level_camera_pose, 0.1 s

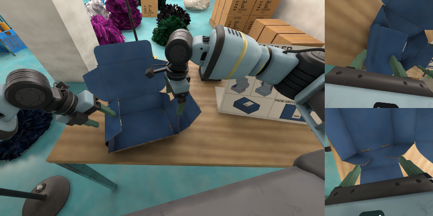R 45 359 341, 0 100 2, -29 -2 96, 110. L -209 369 258, 38 89 24, 86 -44 27, 68. Base. Head -13 50. Camera 472, 0 77 64, 100 0 0
R511590335500600502471498596110 L448592315538589524586456527068 B500500500 E500500

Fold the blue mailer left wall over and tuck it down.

L448593315538590524586457527067 E499500
